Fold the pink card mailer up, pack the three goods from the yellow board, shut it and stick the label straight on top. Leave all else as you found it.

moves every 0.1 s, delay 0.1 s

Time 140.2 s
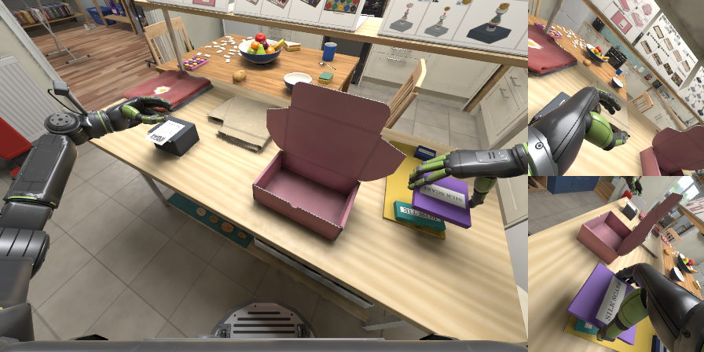C550 R602596313498600502412498547096t515483620i522603625m504602626r488601622l472600605e633531231 L429578373599517499499500400042t515482624i524425625m506424625r490460566l478461559e390587276 E500550

R461493457500502501500
R455494459500502501500
R454495468e486475483
R455497493500501500500
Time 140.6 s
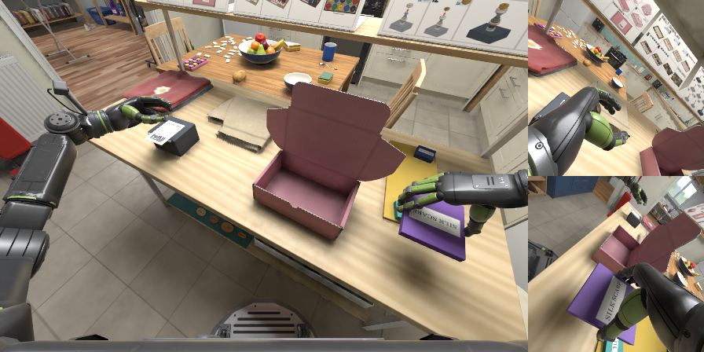C550 R584593296498600502413497549096t515483620i522603625m504602626r488601622l472600605e627517220 L429578374599517499499501400042t515482624i524425625m506424625r490460566l478461559e390587277 E500550

R457499517t498511502i498478504m501497500r500494501
R461500528
R465499528e508514545
R467498525500501501500e505515543
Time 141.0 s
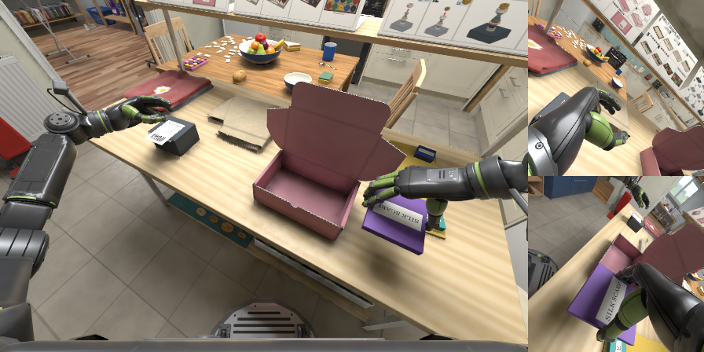C550 R567593305498600501413498550096t515483620i521603625m505602626r487601622l472600605e629518236 L429578373599517499499500400042t515482624i524425625m506424625r490460566l478461559e390587276 E500550

R469498523e496501542
R468498523e485483544
R464498527501501500500
R459498530
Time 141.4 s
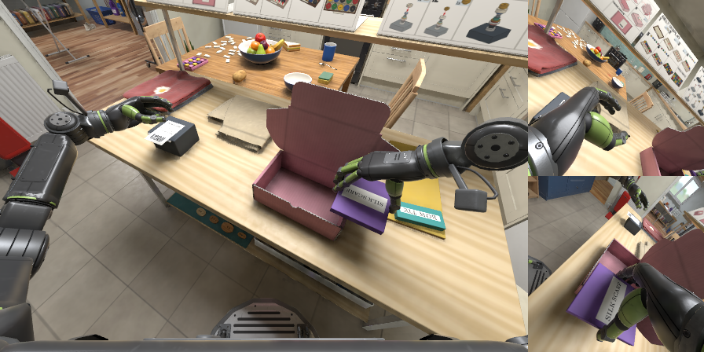C550 R552593315499600500414498551096t515483620i521603625m505602626r487601622l472600605e622512256 L429578373599517499499500400042t515482624i524425625m506424625r490460566l478461559e390587276 E500550

R457498531501501501500
R458499531
R464507528e467497542
R471517524e474508539
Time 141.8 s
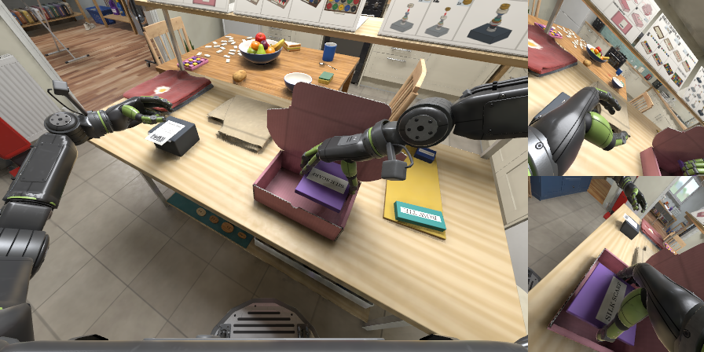C550 R534595327498600500414498551096t515483620i521603625m505602626r487601622l472600605e607505277 L429578373599517499499500400042t515482624i524425625m506424625r490460566l478461559e390587276 E500550

R484527515i500477504m500497500r500493501e483514531
R496535507e488514524
R502533502e488511519
R502527501e489508515
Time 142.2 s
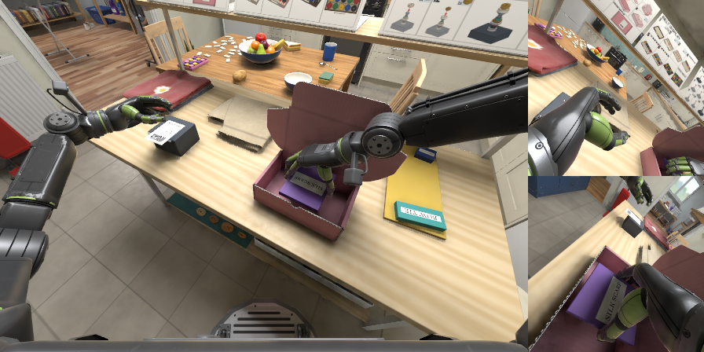C550 R530608331498600501414498551096t515483620i521603625m505602625r487600622l472600605e600511288 L429578373599517499499500400042t515482624i524425625m506424625r490460566l478461559e390587276 E500550

R501523501e496513513
R501522500e506523510
R501518500e512527507
R502513500e511522504
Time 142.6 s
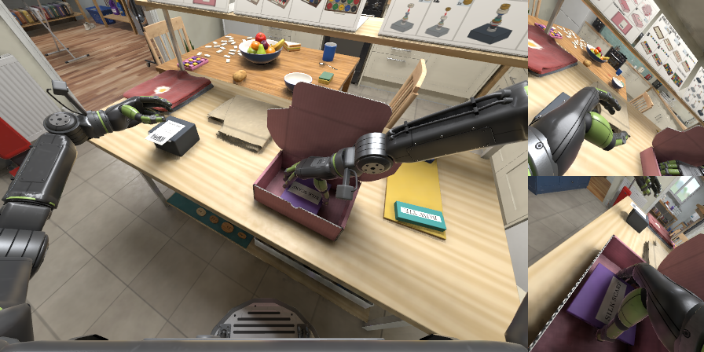C550 R530618331498600501414498551096t515483620i521603625m505602625r487600622l472600605e601519292 L429578373599517499499500400042t515482624i524425625m506424625r490460566l478461559e390587276 E500550

R502505500e505510501
Re501503500
Re500500500
Re499499501
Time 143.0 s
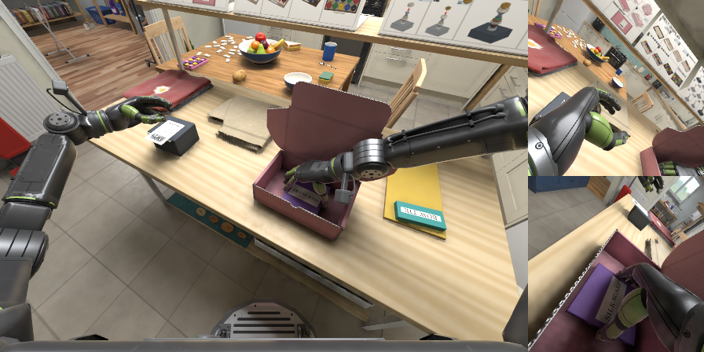C550 R530620331498600501414497551096t515483620i521603625m505602625r487600622l472600605e602522292 L429578373599517499499500400042t515482624i524425625m506424625r490460566l478461559e390587276 E500550

hold
hold
R501500499t502505502i499488503m500499500r500496501
R501501499t500501500i500499500m500499500r500500501
Rt499498499i500502499m500502500r500503500l500502498
